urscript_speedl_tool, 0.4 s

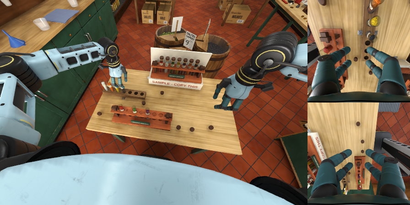R 270 377 224, 0 100 0, -17 0 -98, 30, tips 19 -23 131, 19 23 131, -19 23 131, -19 -23 131. L -194 505 432, 0 100 -3, 15 3 99, 36, tips 19 26 131, 19 -27 131, -19 -26 131, -19 26 131. Base. Head 9 59. Camera 689, 0 86 51, 100 0 0

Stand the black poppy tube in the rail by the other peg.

speedl(in_tool([0.001, 0.000, 0.000, 0.00, 0.00, 0.00]), a=5) # right
rq_move(187) # right
set_thumb([0.000, 0.000, 0.000]) # right
set_index([0.000, 0.000, 0.000]) # right
set_middle([0.000, 0.000, 0.000]) # right
set_ring([0.000, 0.000, 0.000]) # right
speedl(in_tool([0.017, 0.052, 0.050, -0.02, -0.01, 0.00]), a=5) # left
rq_move(173) # left
set_thumb([0.000, 0.000, 0.000]) # left
set_index([0.000, 0.000, 0.000]) # left
set_middle([0.000, 0.000, 0.000]) # left
set_ring([0.000, 0.000, 0.000]) # left
set_base([0.000, 0.000, 0.000])
set_head([0.00, 0.00])
